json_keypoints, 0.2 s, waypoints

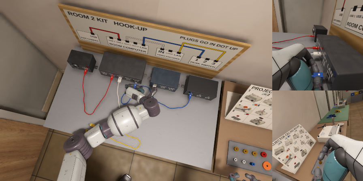R 606 -197 275, 59 43 -69, 57 -82 -3, 14, tips 24 34 133, 26 82 135, 9 54 93. L 670 502 34, 51 38 -77, 53 -84 -6, 4, tips 25 -37 134, 27 -68 137, 9 -57 78. Base. Camera 402 260 1160, 22 18 -96, 65 -76 0
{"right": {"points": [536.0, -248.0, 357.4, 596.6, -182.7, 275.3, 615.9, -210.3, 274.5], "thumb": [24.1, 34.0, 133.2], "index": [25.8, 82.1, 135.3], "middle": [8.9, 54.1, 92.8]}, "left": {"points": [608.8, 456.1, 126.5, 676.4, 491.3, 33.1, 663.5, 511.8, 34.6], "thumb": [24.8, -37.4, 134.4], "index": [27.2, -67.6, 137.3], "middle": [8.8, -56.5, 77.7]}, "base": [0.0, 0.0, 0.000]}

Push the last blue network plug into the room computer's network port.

{"right": {"points": [536.3, -247.0, 357.0, 597.1, -182.2, 274.7, 616.1, -209.8, 273.8], "thumb": [24.2, 33.8, 133.2], "index": [25.5, 81.2, 135.2], "middle": [8.9, 54.6, 92.3]}, "left": {"points": [610.9, 456.7, 126.6, 677.4, 493.6, 33.2, 666.8, 510.5, 34.5], "thumb": [25.9, -52.6, 128.3], "index": [30.4, -53.6, 128.3], "middle": [8.8, -56.5, 77.8]}, "base": [0.0, 0.6, 0.001]}
